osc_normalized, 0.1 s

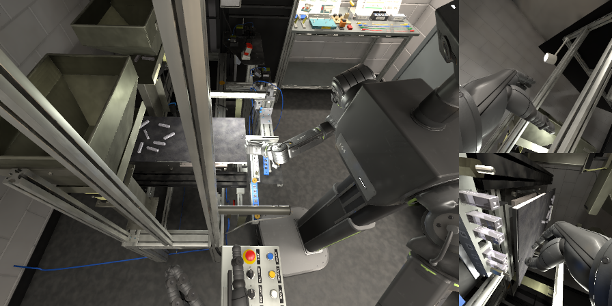R 306 -352 940, -2 -81 -59, 100 -3 -1, 11, tips 13 22 105, 13 56 106, 5 36 62, -8 34 55, -18 34 49. L 547 195 1457, 15 -98 13, -88 -19 -43, 81, tips 13 10 103, 18 -89 104, 3 -89 105, -11 -90 102, -24 -88 86. Base. Camera 533 235 1793, -11 -55 -83, -99 17 2

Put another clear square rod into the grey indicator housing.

[0.105, -0.045, 0.019, 0.028, 0.002, 0.105, 0.72, 0.000, 0.000, 0.000, 0.000, 0.000, 0.000, 0.000, 0.000, 0.000, 0.000, 0.000, 0.000, 0.003, -0.008, 0.004, -0.001, -0.003, 0.001, 0.000, 0.000, 0.000, -1.00, 0.000, 0.000, 0.000, 0.000, 0.000, 0.000, 0.000, 0.000, 0.000, 0.000, 0.000, 0.000, 0.000, 0.000, 0.000, 0.000, 0.000, 0.000]
